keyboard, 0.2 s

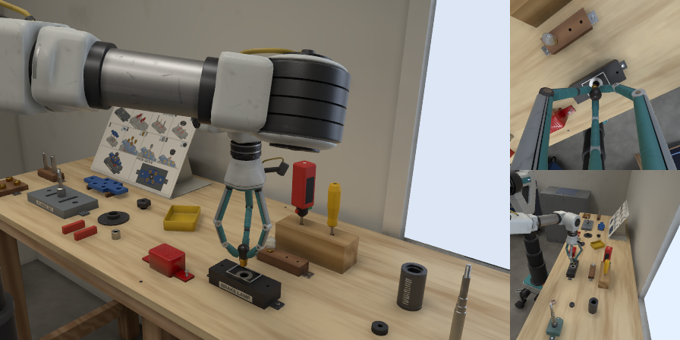R -11 474 881, 0 100 0, -15 0 -99, 17, tips 0 -14 197, 13 8 199, -13 9 199. Base. Camera 567, 1 32 95, 100 -2 0

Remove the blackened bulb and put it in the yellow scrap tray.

> a20 r5 w36 z42
